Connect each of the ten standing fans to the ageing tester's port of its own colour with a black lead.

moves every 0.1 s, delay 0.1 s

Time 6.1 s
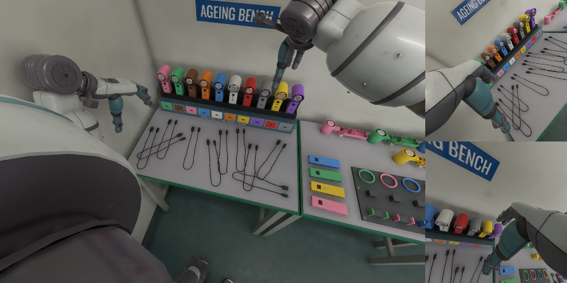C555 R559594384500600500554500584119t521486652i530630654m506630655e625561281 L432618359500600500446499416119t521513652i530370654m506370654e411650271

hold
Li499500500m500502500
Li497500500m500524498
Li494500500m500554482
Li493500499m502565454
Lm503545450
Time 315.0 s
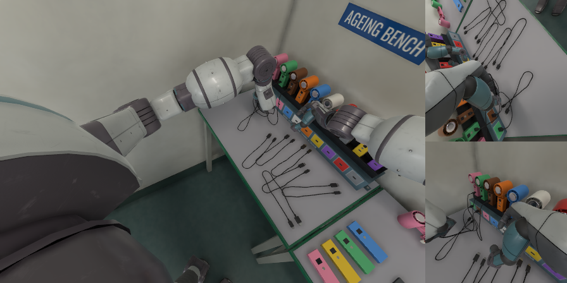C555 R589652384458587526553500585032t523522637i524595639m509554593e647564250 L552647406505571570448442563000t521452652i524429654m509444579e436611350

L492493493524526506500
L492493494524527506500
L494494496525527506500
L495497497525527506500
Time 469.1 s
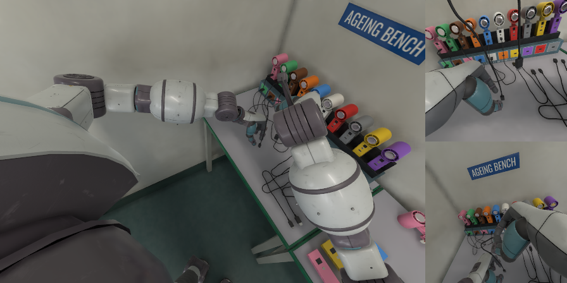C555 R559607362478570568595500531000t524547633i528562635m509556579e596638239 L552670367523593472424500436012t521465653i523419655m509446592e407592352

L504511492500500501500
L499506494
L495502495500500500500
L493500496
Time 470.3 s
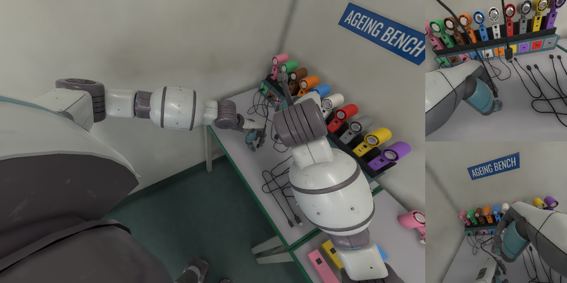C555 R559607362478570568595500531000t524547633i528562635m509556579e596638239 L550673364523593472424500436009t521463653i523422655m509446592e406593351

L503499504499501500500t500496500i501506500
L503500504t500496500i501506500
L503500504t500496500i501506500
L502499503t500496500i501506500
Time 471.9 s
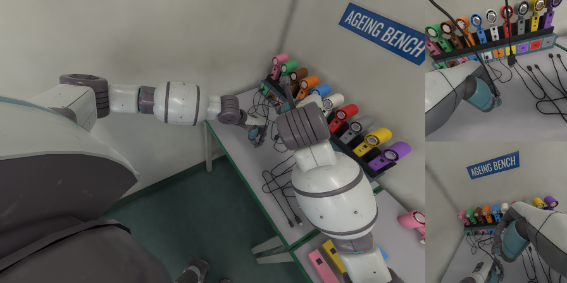C556 R562611360477571567595500532000t524547633i528562635m509556579e599638234 L552670368517596477417501444000t521456653i525434655m509446582e410590355

R524523485500495500500e522500460 L509482513519521510500
R524525485500495501500e520499458 L509481513522524511500m500499498
R525525487501495501500e520496458 L509480515523526512500
R525526488500495500500e520494459 L509479515523527512500
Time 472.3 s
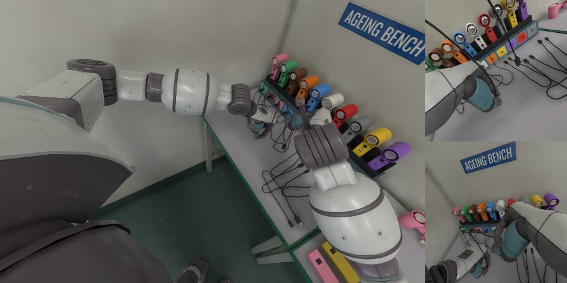C555 R571620354473570566592500538000t524547633i528562635m509556579e607637217 L555662375499600504403500474000t521456653i525434655m509445579e418582362

R525528490500495500500e519493462 L510482514523527513500
R526528493500495500500e518491465 L510483514524526512500
R526528496500494500500 L510484514524526512500
R525529499500493500500 L509486514523526512500e522478511
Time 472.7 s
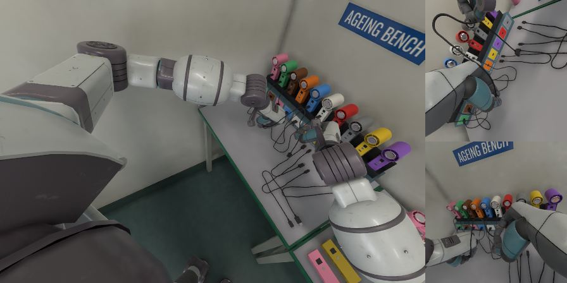C555 R580630351469571563590500544000t524547633i528562635m509556579e613635206 L558656381491593534401488505000t521456653i525434655m509445579e425576366

R524529503500493500500 L509488514523526513500
R524529507500493500500 L510490514523526512500
R522528513501493500500 L510491514523526512500
R520527518501493500500e512490503 L509494514524526512500
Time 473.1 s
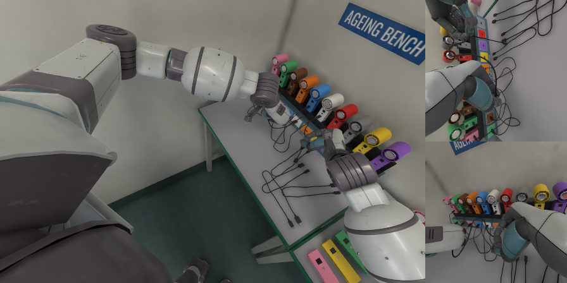C555 R590642353463571560585500553000t524547633i528562635m509556579e619631198 L562651388495575566412465533000t521456653i525434655m509445579e434568370

R517525523500493500500 L510495515524526512500
R515522527500493500500 L511498514523526512500e516485505
R511520530500493500500 L512500514523526512500
R509518532500494500500 L512503514524526512500
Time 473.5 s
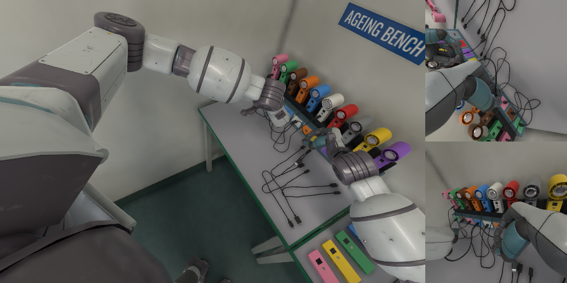C555 R596653364456571555578500563000t524547633i528562635m509556579e623626204 L567648396516547587439435546000t521456653i525434655m509445579e442561372

R506515530500495500500 L513506514524527512500
R504511526500496500500 L513507515523526512500
R502507520500497500500 L515507517523526512500
R501504515500498500500 L517508517523526512500
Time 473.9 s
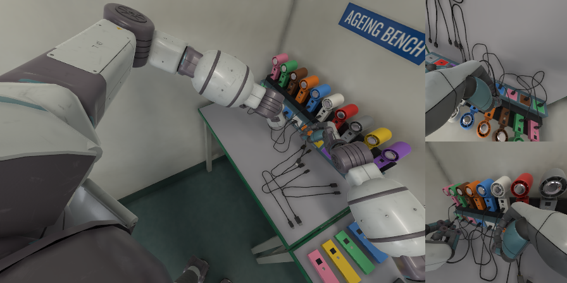C556 R599658374452570552574500567000t524547633i528562635m509556579e624625213 L575649402544522587468413538000t521456653i525434655m509445579e448559373

R500502509 L522509520522524511500e524492501
L530510522519521509500
L535508523513514507500
L534509520505507504500
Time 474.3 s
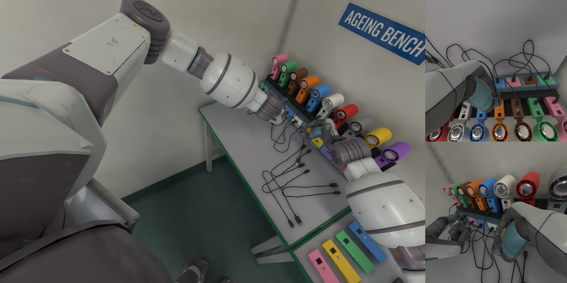C555 R599659377452571552573500568000t524547633i528562635m509556579e624625216 L587653411566507575489402519000t521456653i525434655m509445579e459557373

R500501500 L529504515
L520502511t504484495m500499500
L511501506
hold
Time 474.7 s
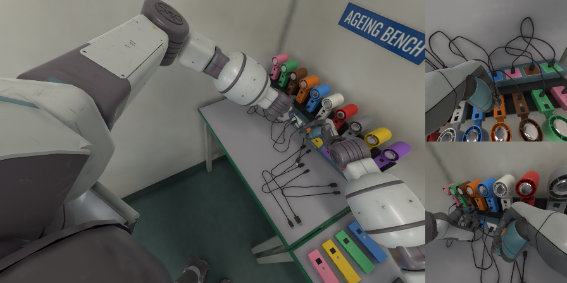C555 R598659377452571552573500568000t524547633i528562635m509556579e623625216 L596654416567508574491402518000t522456653i525434655m509444579e468557372

hold
hold
L500500500
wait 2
L502500500
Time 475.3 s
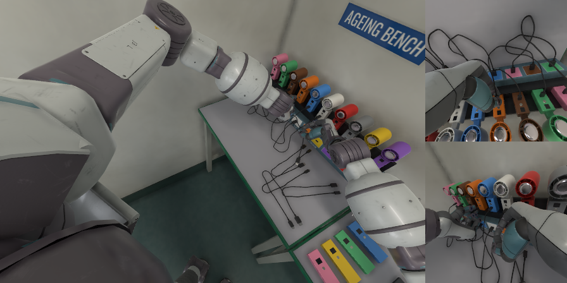C555 R598659377452571552573500568000t524547633i528562635m509556579e623625216 L596654416567508574491402519000t522456653i525434655m509444579e469557372

L503500500499499501500
L504499500499499502500
L504499501499499502500
L504500501499499502500
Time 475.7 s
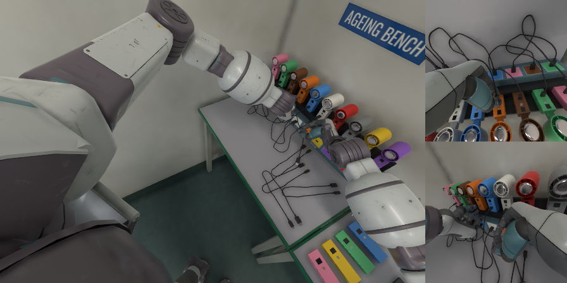C555 R598659377452571552573500568000t524547633i528562635m509556579e623625216 L597654416566510574492402520000t522456653i525434655m509444579e472556372

L503500501
L503499501
L503500502
L503501501
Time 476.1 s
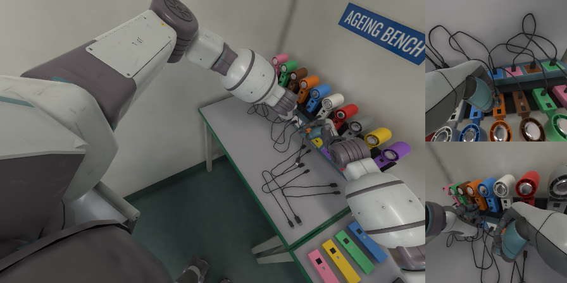C555 R598659377452571552573500568000t524547633i528562635m509556579e623625216 L599654416565511575493402520000t522456653i525434655m509444579e474555372

L503500501
L503499501
L503499502
L504500502
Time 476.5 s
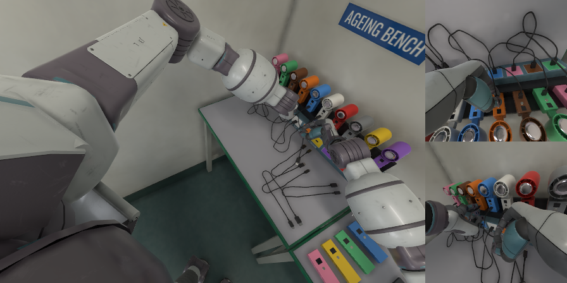C555 R599659377452571552573500568000t524547633i528562635m509556579e623625216 L600654417565511575493402520000t522456653i525434655m509444579e475555372

L504500502
hold
hold
L504500502503500501500
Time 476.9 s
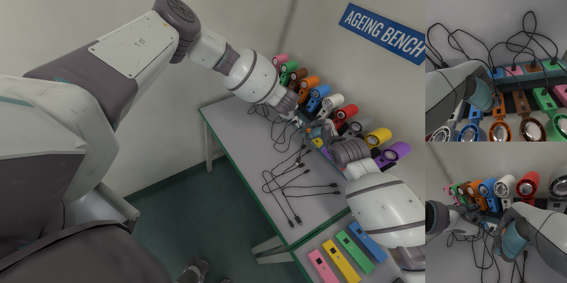C555 R599659377452571552573500568000t524547633i528562635m509556579e624625216 L600654417565511575493402520000t522456653i525434655m509444579e475555372

L504500502504500502500t503477491i504522490
L504499501499500500500t503475490i505524489
L504498502493500497500
L504499503498500499500
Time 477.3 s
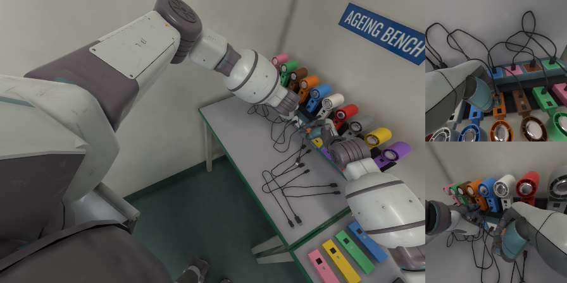C555 R599659377452571552573500568000t524547633i528562635m509556579e623625216 L600654417565512575493403522000t522455652i525434655m509444579e475555372

L504500502505500502500
L505500501502501501500
L505499502495500497500
L504499503498500499500
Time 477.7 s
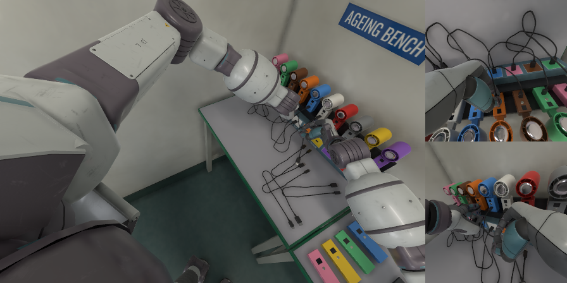C555 R599659377452571552573500568000t524547633i528562635m509556579e623625216 L600654417565512575493403522000t522454652i525434655m509444579e475555372

L504500502505500502500
L505500501502501501500
L505499502495500497500
L505499502498500499500
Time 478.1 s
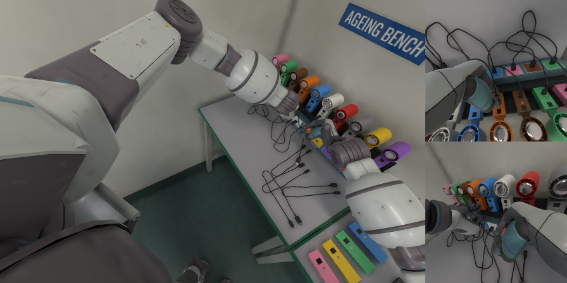C555 R599659377452571552573500568000t524547633i528562635m509556579e623625216 L600654417565512575493403522000t522454652i525434655m509444579e475555372

L505500502505501503500
L505500501505501502500
L505499502499500499500
hold
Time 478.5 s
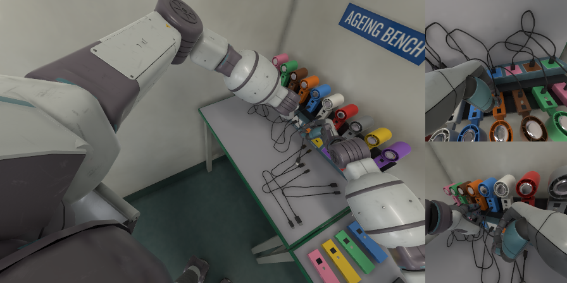C555 R599659377452571552573500568000t524547633i528562635m509556579e624625216 L600654417565511575494402519000t522454652i525434655m509444579e476555372

hold
hold
hold
L505500502503501501500t504473489i506529486
L505500502504501502500t504470487i506531484
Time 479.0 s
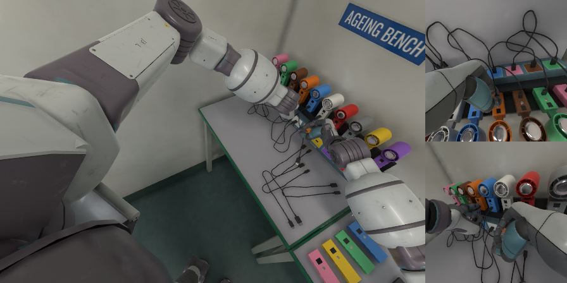C555 R599659377452571552573500568000t524547633i528562635m509556579e624625216 L600654417565511575494402520000t522454652i525434655m509444579e476555372

L505499502499500499500t504469487i506532484
L505498502493500496500
L505499503498500499500i506532484
L505500503505501503500
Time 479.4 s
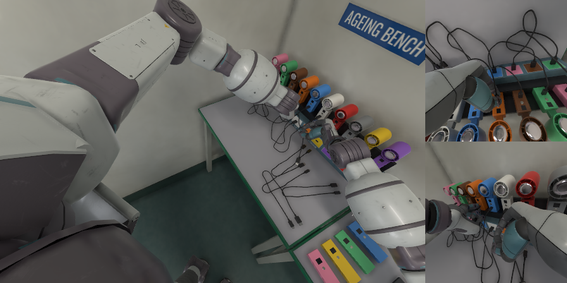C555 R599659377452571552573500568000t524547633i528562635m509556579e624625216 L600654417565512575492403522000t522454652i526434655m509444579e475555372

L506500502502501501500
L506499503494500497500
L506499503498500499500
L506500503506500503500
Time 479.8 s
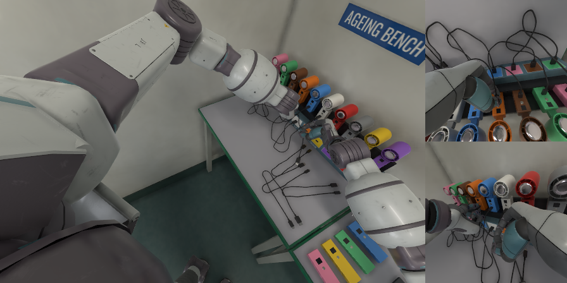C555 R599659377452571552573500568000t524547633i528562635m509556579e624625216 L601654418565512575492403523000t522454652i525434655m509444579e476555372

L507500502502500501500
L507499502494500497500
L506499503498501499500
L505500503506501503500
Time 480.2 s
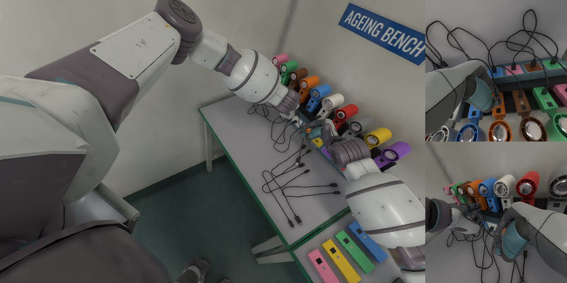C555 R599659377452571552573500568000t524547633i528562635m509556579e624625216 L601654418565512575492403523000t522454652i525434655m509444579e476555372

L505500502502500501500
L505499502494500497500
L505499503498500499500
L505500503506500503500
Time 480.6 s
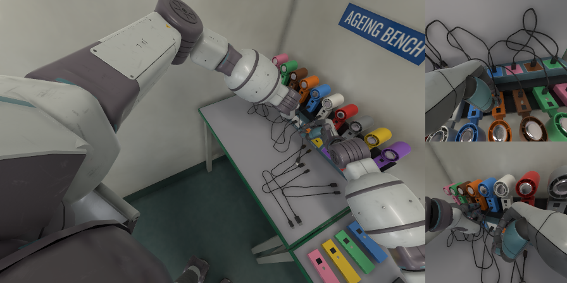C555 R599659377452571552573500568000t524547633i528562635m509556579e624625216 L601654418565513575492403523000t521454652i525434655m509444579e476555372

L506500502502500501500
L506499503494501496500
L506499503498501498500
L506500503506501503500
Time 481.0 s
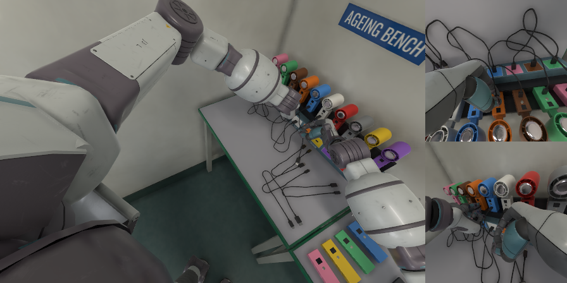C555 R599659377452571552573500568000t524547633i528562635m509556579e624625216 L601654418565512575492403523000t521454652i525434655m509444579e476556372

L506500503502500501500
L507499503494500497500
L506499504498500499500
L507500504506501503500
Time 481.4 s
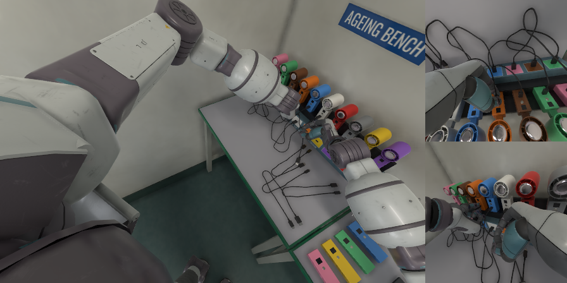C555 R599659377452571552573500568000t524547633i528562635m509556579e624625216 L601654418565513575492403523000t521454652i525434655m509444579e476556372

L507500504502501501500
L507499504495500497500
L507499504498500499500
L507500504506500503500
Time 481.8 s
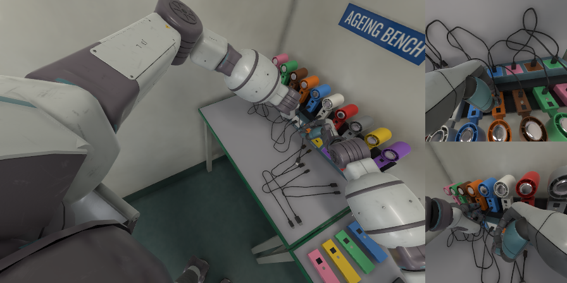C555 R599659377452571552573500568000t524547633i528562635m509556579e624625216 L601654418565512575493403522000t522455652i525435655m509444579e476556372

L507500504505501503500
L507499504499501499500
hold
L507499504
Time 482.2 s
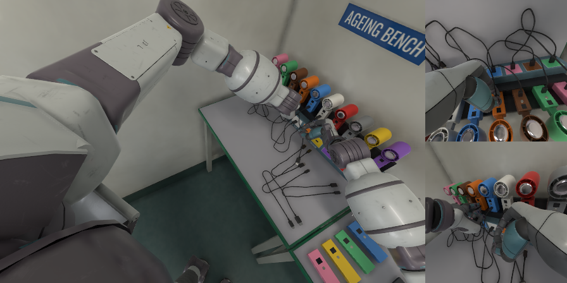C555 R599659377452571552573500568000t524547633i528562635m509556579e624625216 L601654418565511575494402520000t522455652i525435655m509444579e476556372

hold
L507499504500500500500
hold
L505499503
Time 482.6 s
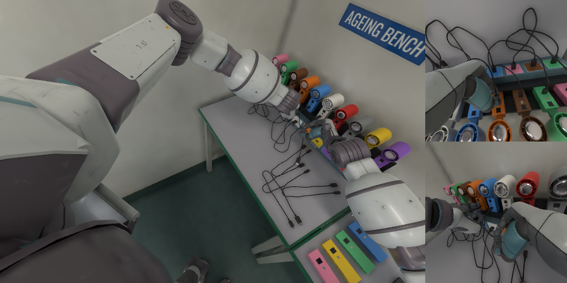C555 R599658377452571552573500568000t524547633i528562635m509556579e624625216 L602654418565511575493402520000t522455652i525435655m509444579e477556372

L503499502
L502500501
L500500500
L499500499
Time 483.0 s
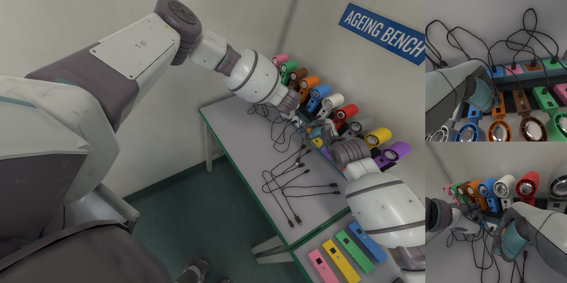C555 R599659377452571552573500568000t524547633i528562635m509556579e624625216 L601654418565511575493402520000t521455653i525435655m509444579e475556372

L499500499
L498500499
hold
hold
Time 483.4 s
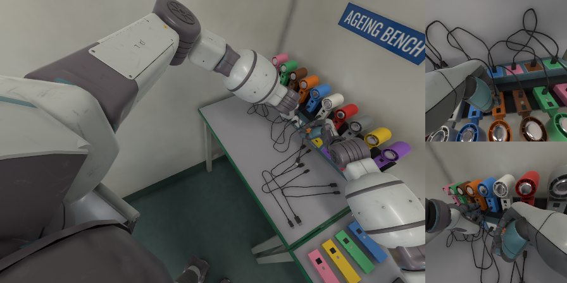C555 R598659377452571552573500568000t524547633i528562635m509556579e623625216 L600654417565511575493402520000t521455653i525434655m509444579e475556372

hold
L501499500t504473489i505528487
L502499501t503481493i504520491
Lt501493498i501507498
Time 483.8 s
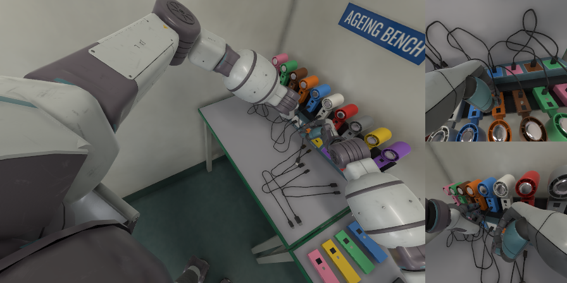C555 R598659377452571552573500568000t524547633i528562635m509556579e623625216 L601654417565511575493402520000t522455653i527434655m509444579e475556372

Lt499500500i498500500
Lt499501500i497499500
Li499500499
Lt500500499i499500499
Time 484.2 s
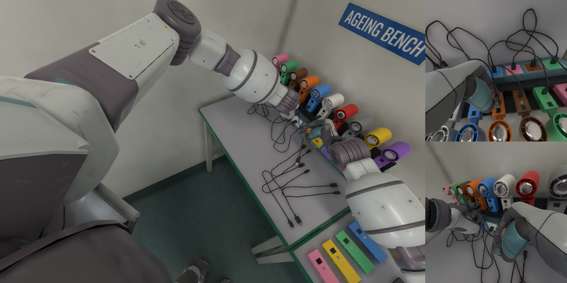C555 R598659377452571552573500568000t524547633i528562635m509556579e623625216 L601654417565511575493402520000t521457653i525432655m509444579e475556372

Lt500502499i499498499
Lt500507500i498491499m500501504
Lt500511500i498486499
Lt501507501i499489500m500501509
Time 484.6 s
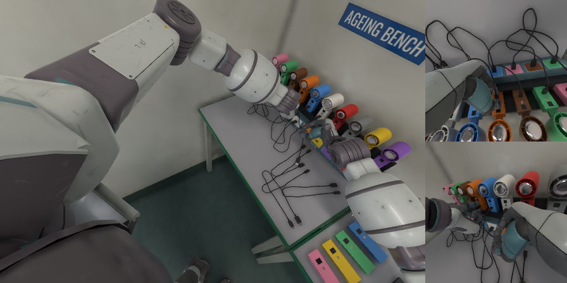C555 R598659377452571552573500568000t524547633i528562635m509556579e623625216 L601654418565511575493402520009t521463652i524424654m509445582e475556372

Li499496501m500500506
Lt500499501i499497502m500499505
L499501498t500498500m500500503e501497501
L495497491t500498500i499496501m500500503
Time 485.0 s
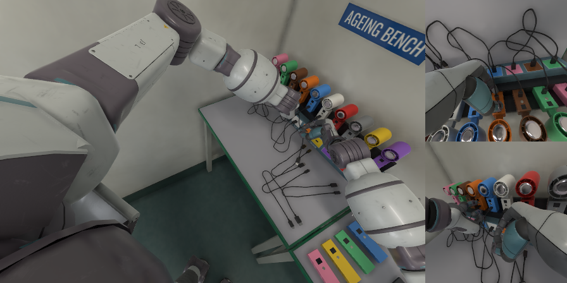C555 R598659377452571552573500568000t524547633i528562635m509556579e623625216 L601654417565511575493402520012t521466653i523422655m509445589e475556372

L488491482i499496501
L479479476i500499500m500500502
L472471474499499499500i500501499
L466469476494492495500m500500502
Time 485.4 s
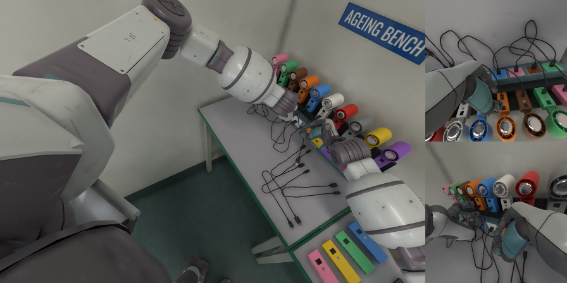C556 R598658377452570552573500568000t524547633i528562635m509556579e623625216 L593646408565511575493402521012t522465653i523419655m509445592e466550374

L463474481487484491500
L467484487482478487500
R500499501 L474493493479474484500
R495497502501500501500e500499500 L478501496478472484500e476519497
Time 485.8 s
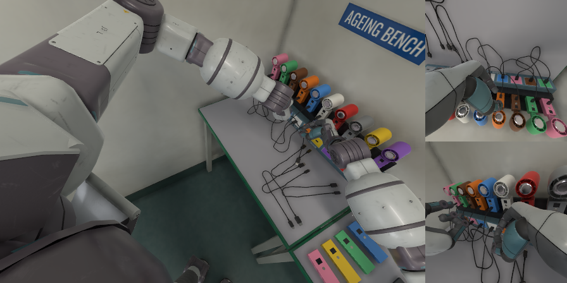C555 R598659377452571552573500568000t524547633i528562635m509556579e624625216 L579640402545521587470412537012t521465653i523419655m509445593e451552374

R488492503503500502500 L480503498478472484500e479518497
R481487504504500503500 L482503498479473484500e479517496
R475485504504500504500 L480505498478473484500e478519496
R471480507505500505500 L480502499478473483500e476517495
